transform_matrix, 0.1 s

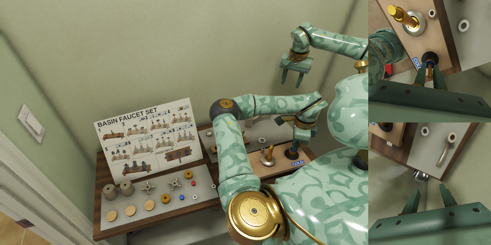R 595 -192 1081, 0 0 -100, 76 65 0, 49. L 361 -97 962, 0 0 -100, 83 -56 0, 18. Base. Camera -97 381 1675, 71 -9 -70, -23 -97 -10
right matrix: -0.647 0.763 0.004 0.595 0.763 0.647 -0.003 -0.192 -0.005 0.001 -1.000 1.081; gripper: 0.049
left matrix: 0.563 0.826 0.000 0.361 0.826 -0.563 -0.002 -0.097 -0.002 0.001 -1.000 0.962; gripper: 0.018
base: 0.000 0.000 0.000

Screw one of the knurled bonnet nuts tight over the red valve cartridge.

right matrix: -0.647 0.763 0.003 0.595 0.763 0.647 -0.004 -0.192 -0.005 0.000 -1.000 1.080
left matrix: 0.563 0.826 0.000 0.362 0.826 -0.563 -0.002 -0.098 -0.002 0.001 -1.000 0.969
